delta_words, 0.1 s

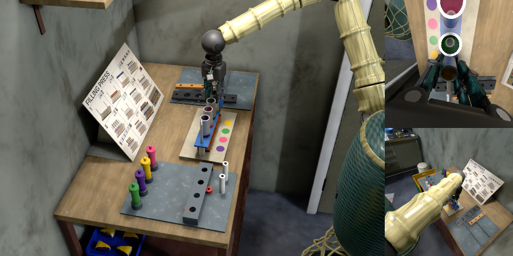R 52 985 1317, 1 100 -1, -87 1 49, 33. Camera 1140, -2 66 75, 100 3 0

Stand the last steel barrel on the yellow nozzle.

R right 0 open 10
